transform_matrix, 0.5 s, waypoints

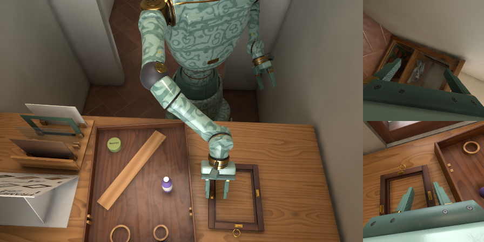R 732 -276 881, 57 -26 -78, -43 -90 -1, 50. L 295 265 704, 82 2 -57, 57 2 82, 110. Base. Camera 916 -476 1800, -47 19 -86, 39 92 -1
right matrix: 0.703 -0.430 0.567 0.732 -0.344 -0.903 -0.258 -0.276 0.623 -0.013 -0.782 0.881; gripper: 0.050
left matrix: -0.026 0.569 0.822 0.295 1.000 0.020 0.017 0.265 -0.007 0.822 -0.569 0.704; gripper: 0.110
base: 0.000 0.000 0.000

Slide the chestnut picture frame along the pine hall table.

right matrix: 0.712 -0.431 0.554 0.742 -0.342 -0.903 -0.262 -0.293 0.613 -0.003 -0.790 0.823
left matrix: -0.026 0.568 0.822 0.295 1.000 0.020 0.018 0.265 -0.007 0.822 -0.569 0.704
